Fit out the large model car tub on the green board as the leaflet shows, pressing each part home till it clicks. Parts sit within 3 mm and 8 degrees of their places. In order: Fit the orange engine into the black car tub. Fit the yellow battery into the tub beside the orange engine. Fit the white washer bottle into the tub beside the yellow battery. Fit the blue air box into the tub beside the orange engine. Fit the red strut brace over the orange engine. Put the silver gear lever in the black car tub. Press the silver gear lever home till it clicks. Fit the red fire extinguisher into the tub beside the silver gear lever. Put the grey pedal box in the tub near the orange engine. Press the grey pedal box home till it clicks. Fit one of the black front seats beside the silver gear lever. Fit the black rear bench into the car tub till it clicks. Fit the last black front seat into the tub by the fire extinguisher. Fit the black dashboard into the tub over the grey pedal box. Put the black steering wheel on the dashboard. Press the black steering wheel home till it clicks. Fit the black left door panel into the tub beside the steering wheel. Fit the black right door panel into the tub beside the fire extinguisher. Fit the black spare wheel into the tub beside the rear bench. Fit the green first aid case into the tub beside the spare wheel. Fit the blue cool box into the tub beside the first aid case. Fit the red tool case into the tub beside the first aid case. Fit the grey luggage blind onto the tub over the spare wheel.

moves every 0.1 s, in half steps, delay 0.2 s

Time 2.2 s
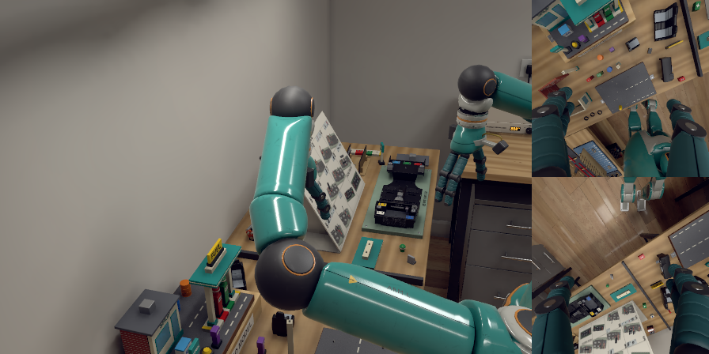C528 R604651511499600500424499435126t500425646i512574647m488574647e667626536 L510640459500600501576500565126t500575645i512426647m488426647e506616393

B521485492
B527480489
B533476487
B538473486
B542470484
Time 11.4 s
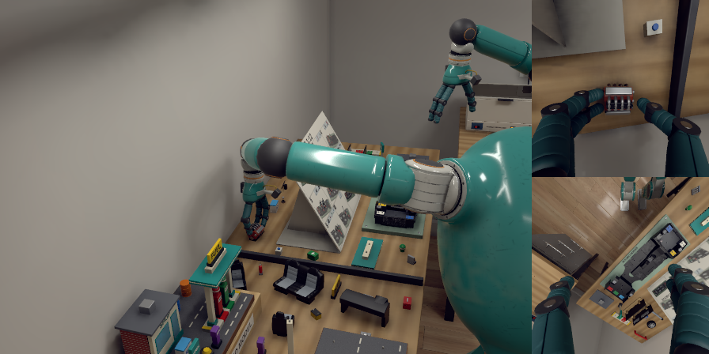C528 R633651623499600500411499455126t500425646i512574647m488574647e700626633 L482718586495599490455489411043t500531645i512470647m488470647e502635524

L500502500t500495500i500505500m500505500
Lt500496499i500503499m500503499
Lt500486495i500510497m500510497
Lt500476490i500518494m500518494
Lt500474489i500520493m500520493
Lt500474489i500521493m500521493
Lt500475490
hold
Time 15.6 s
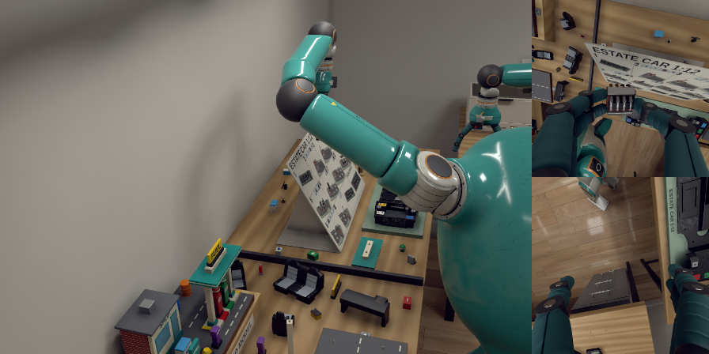C528 R660687634500600500413500549126t500425646i512574647m488574647e734630618 L534642591496599490532511594033t500525645i512475646m488475646e515603528

L554502506496588491500e517486519
L554500506496588489500e515490519
L554500506498588489500e512500525
L552502505498588489500e509506528
L554502506496588489500e516496525
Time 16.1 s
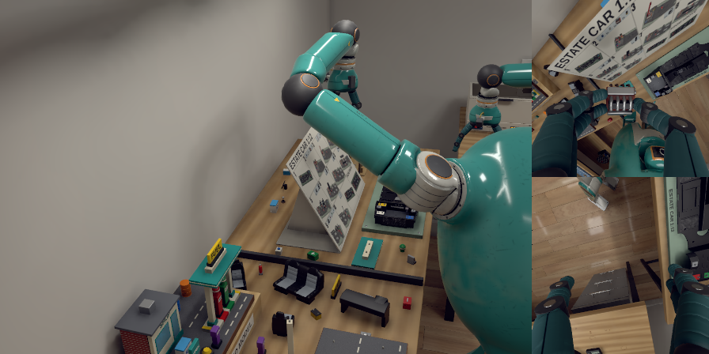C528 R660687634500600500413500549126t500425646i512574647m488574647e734630618 L549642592496599490592508539033t500525645i512475646m488475646e519602534

L554500506496588489500e520488522
L554502506496588491500e519496528
L552498505497588491500e517504531
L552502505498588489500e519498528
L552502505496588489500e522494524
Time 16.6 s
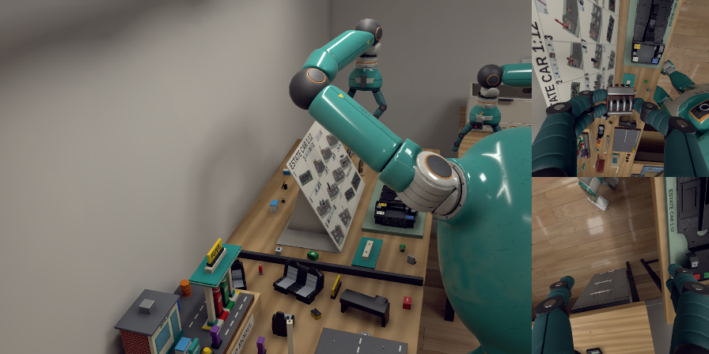C528 R660687634500600500413500549126t500425646i512574647m488574647e734629618 L564642594496599490591500457033t500525645i512475646m488475646e523601541

L554500506496588489500e523498529
L554506506498588489500e520508534
L552514505498588489500
L552536505498588489500
L552562507496584491500
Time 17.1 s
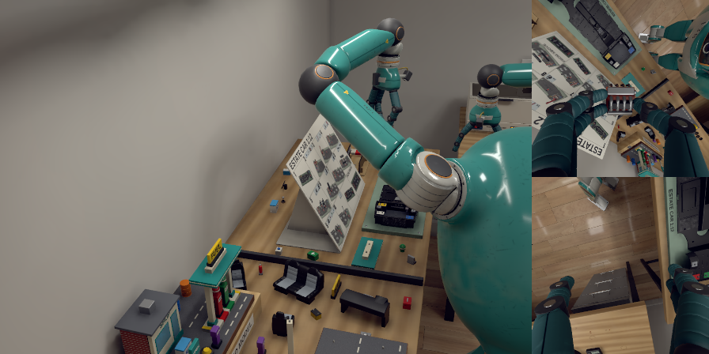C528 R660687634500600500413500549126t500425646i512574647m488574647e734629618 L578644595496599490529492405033t500525645i512475646m488475646e529602550

L542592506497570493500e505550540
L530606503499552494500e497550530
L516572499499528496500
L504524499
hold
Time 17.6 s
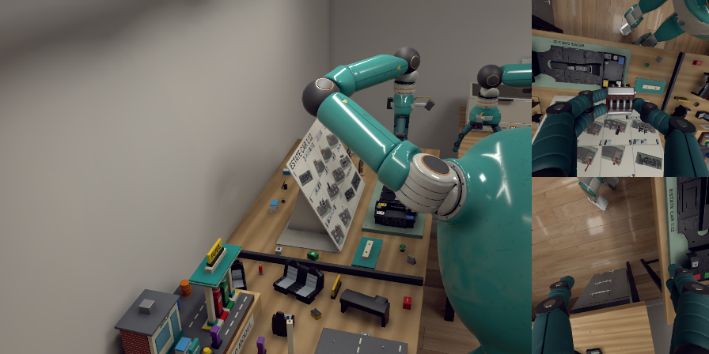C528 R660687634500600500413500549126t500425646i512574647m488574647e734630618 L588665596496599490472489404033t500525645i512475646m488475646e530614559

L500500500
hold
hold
L502554500500504500500
L504608501500506500500
L502630500
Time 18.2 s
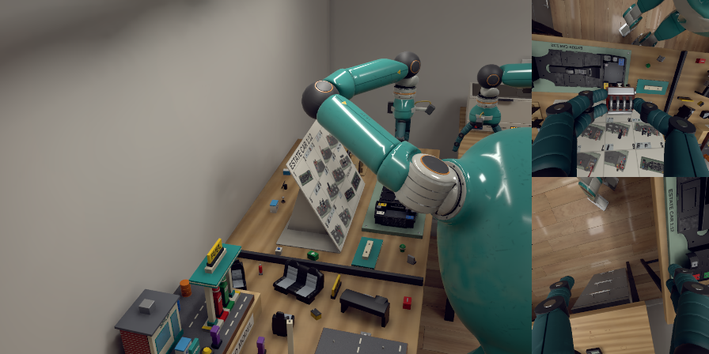C528 R660687634500600500413500549126t500425646i512574647m488574647e734630618 L588670596496599490471489405033t500525645i512475646m488475646e530617560

L500622500500502498500e492560513
L502606498e496550509
L502584498
L500560500
L498540500
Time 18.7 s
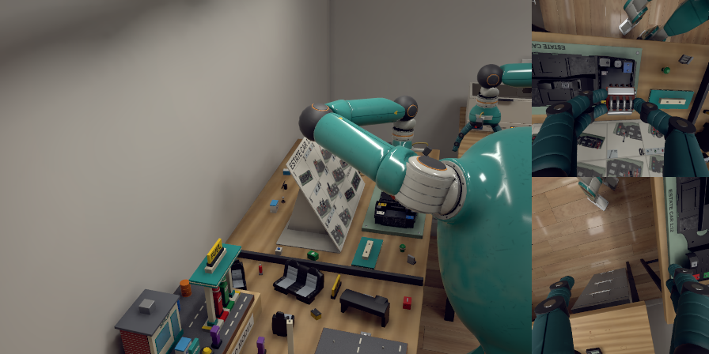C528 R660687634500600500413500549126t500425646i512574647m488574647e734629618 L589700596496599490469489406033t500525645i512475646m488475646e528632564

L500520500
L500512500
hold
hold
hold
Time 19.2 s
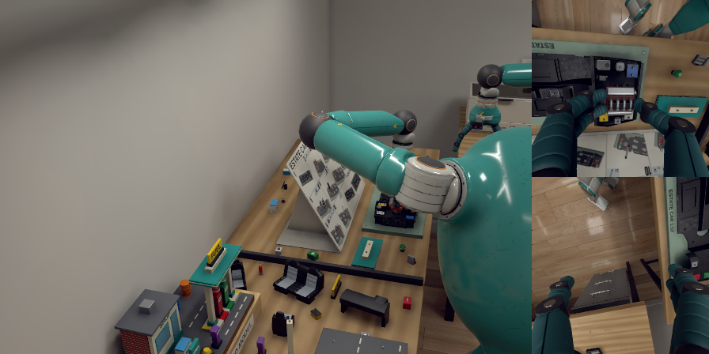C528 R660687634500600500413500549126t500425646i512574647m488574647e734629618 L589707596496599490469489406033t500525645i512475646m488475646e528636564

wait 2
L496510497
L495520495502500500500
L496522497
L498518500
L500512500
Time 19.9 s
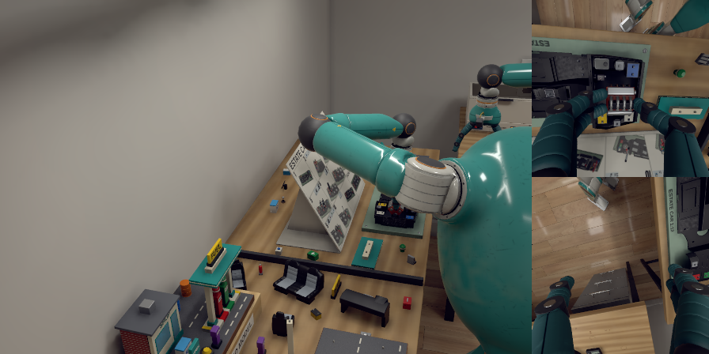C528 R660687634500600500413500549126t500425646i512574647m488574647e734629618 L588710596496599491469490405033t500525645i512475646m488475646e527638564

L500506500
hold
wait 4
L500508500
L500514500
L500520500
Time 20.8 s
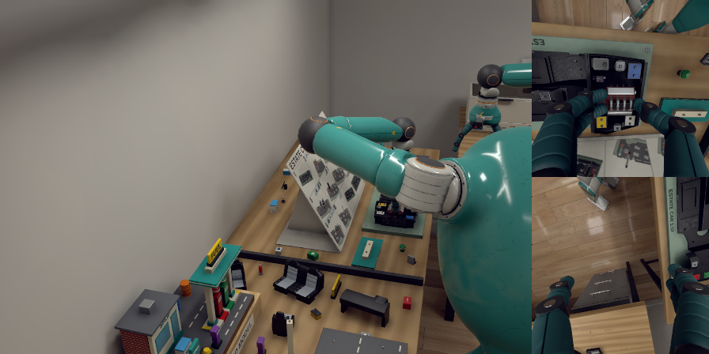C528 R660687634500600500413500549126t500425646i512574647m488574647e734629618 L588712596496599491469490405033t500525645i512475646m488475646e527639564

L500524500
L500524500
hold
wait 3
L498510500
L498500500t500480493i500515496m500515496
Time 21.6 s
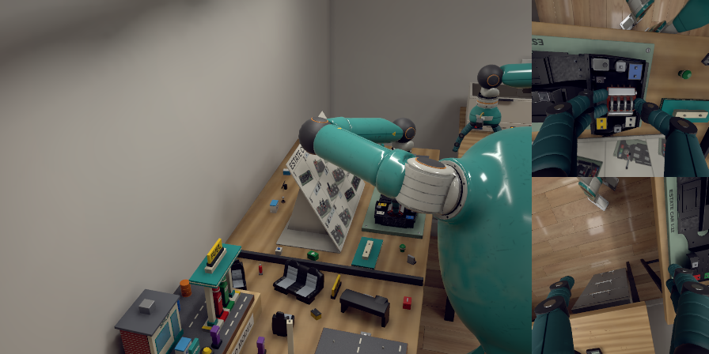C528 R661687634500600500413500549126t500425646i512574647m488574647e734629618 L588712596496599490469490405033t500526644i512476645m488476646e528640564

L500500500t500493498i500505499m500505499
L500500500t500501500i500499500m500499500
Lt500502500i500498500m500498500
Lt500503500i500498500m500498500
Lt500502500
hold
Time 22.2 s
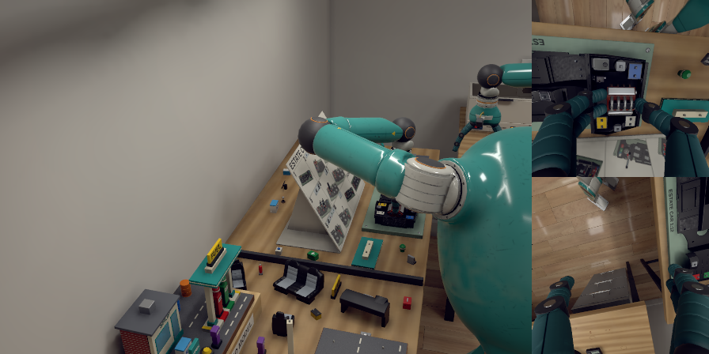C528 R660687634500600500413500549126t500425646i512574647m488574647e734629618 L588712596496599491469490405038t500528644i512473646m488473646e527640564

hold
Li500498500m500498500
Lt500501500i500497500m500497500
Lt500502501
hold
Li500499501
L500498500
L500482500
L500466500
L500456500
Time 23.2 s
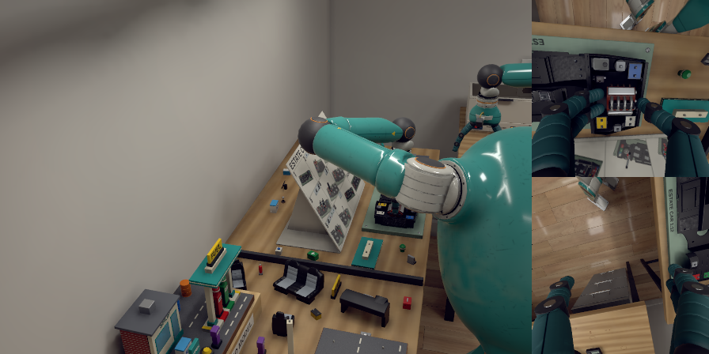C528 R660687634500600500413500549126t500425646i512574647m488574647e734629618 L588711596496599491469490405045t500531645i512469647m488470646e527639564

L500458500
L500482500e504482501
L500508500
hold
hold
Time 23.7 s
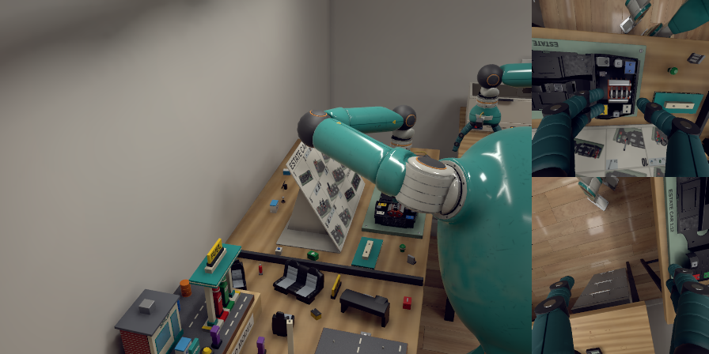C528 R660687634500600500413500549126t500425646i512574647m488574647e734630618 L588703596496599491469490405045t500531645i512469647m488470646e527634563

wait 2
Lt500502501i500498500m500497501
L500502500t500513504i500487503m500487504
Lt500525504i500473503m500474504
Lt500536500i500467500m500463500
Lt500532497i500468497m500469497
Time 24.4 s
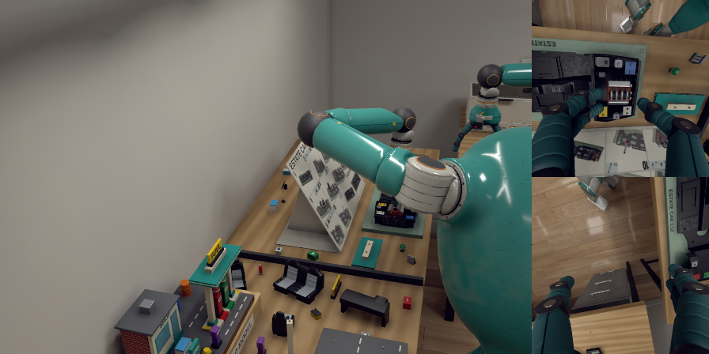C528 R660687634500600500413500549126t500425646i512574647m488574647e734629618 L588704596496599491469490405058t500538648i512463649m488463649e527635563

Lt500521496m500479496
Lt500510497
hold
hold
R500482500 L489496494t500495500i500504500m500505500
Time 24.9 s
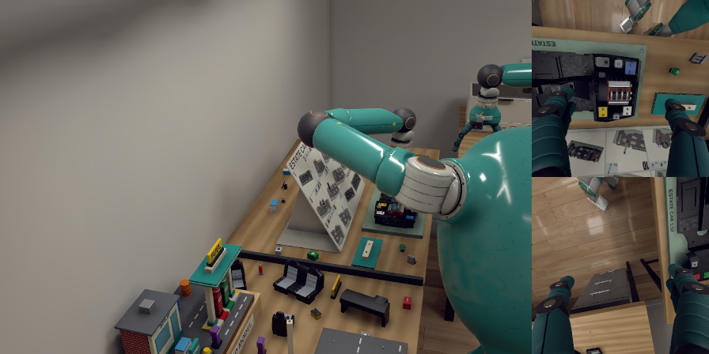C528 R660687634500600500413500549126t500425646i512574647m488574647e734629618 L588704596496599491469490405126t500574646i512427647m488427647e527635563

R500460500 L474490485m500505500
R498438500 L459486478t500495500i500504500
R500426500 L452484475t500496500i500504500m500504500
R500430500 L457484478t500497500
R500442500 L466488484t500495502i500504501m500504501
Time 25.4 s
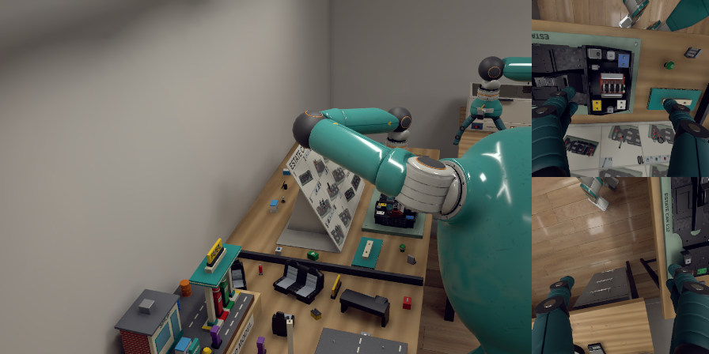C528 R660677634500600500413500549126t500425646i512574647m488574647e733626618 L581702593496600491469490405121t500569646i512431647m488431647e521633557

R500460502 L475492489t500499500i500501500m500501500
R500474502 L483494493t500494502i500505501m500506501
R500486500 L491496494t500483502i500513502m500514502
Lt500499500i500501500m500501500
L500500500t500491501i500507501m500507501
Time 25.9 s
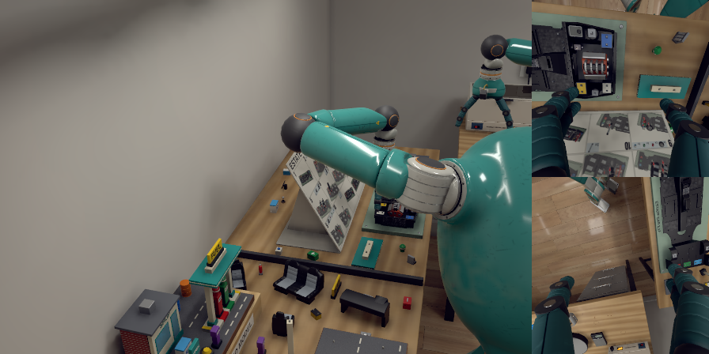C528 R660664634500600500413500549126t500425646i512574647m488574647e731624618 L574699589496600491469490405110t500564647i512436648m488437648e516632551

Lt500511497i500493498m500492498
Li500494498
hold
Lm500496499 B500500502
B501497509
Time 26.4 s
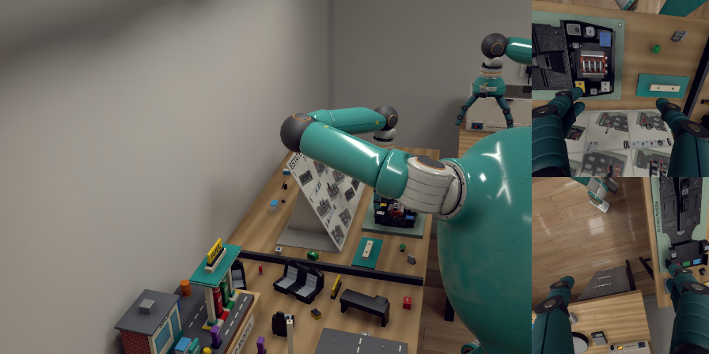C528 R660664634500600500413500549126t500425646i512574647m488574647e731624618 L574699589496599491469490405110t500564646i512437647m488437647e516632551

B502493518
B504489528
B506485536
B508482545
B509479553
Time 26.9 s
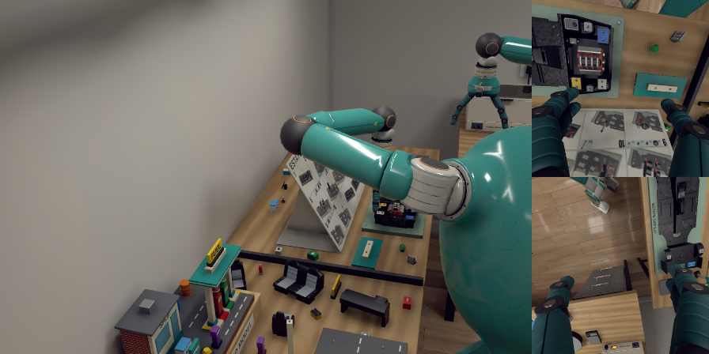C528 R655664637500600500410500543126t500425646i512574647m488574647e726624629 L571699587497599490475490404114t500567645i512435647m488435647e517632544

B510477560
B511474566
B512472571
B513471575
B513470578
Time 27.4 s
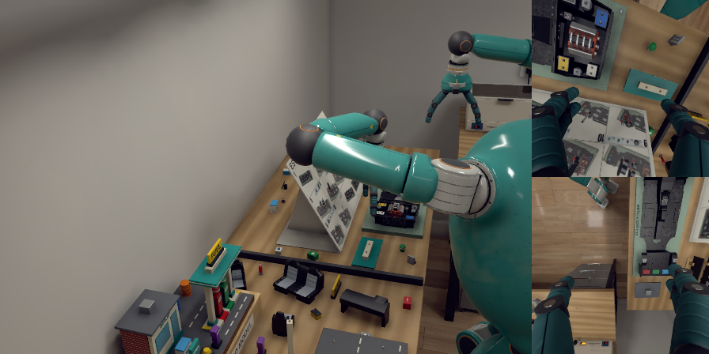C528 R636664649500600500403500522126t500425646i512574647m488574647e705624657 L565699581499600490497490401114t500567645i512435647m488435647e521632526

B514469579
B514469580
B514469580
B514470579
B513471576
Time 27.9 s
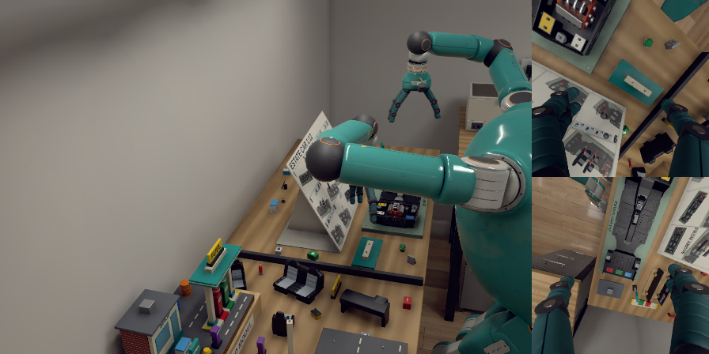C528 R606664657500600500400500493126t500425646i512574647m488574647e670624685 L559699571502600490527490404114t500567645i512435647m488435647e533632506

B512472572
B511474567
B511476561
B509479555
B508482547
